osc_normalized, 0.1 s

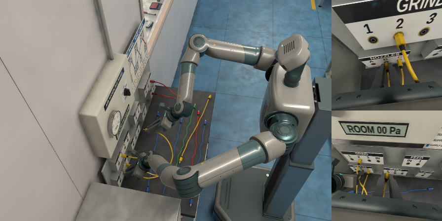R 690 116 242, 70 8 -71, 0 -99 -11, 16. L 776 310 80, 64 -2 -77, -2 -100 1, 15. Base. Camera 325 1038 1515, 18 -63 -75, -97 -23 -4

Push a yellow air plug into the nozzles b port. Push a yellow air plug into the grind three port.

[0.000, 0.000, 0.000, 0.000, 0.000, 0.000, 1.00, 0.000, 0.000, 0.000, 0.000, 0.000, 0.000, 1.00, 0.000, 0.000, 0.000]
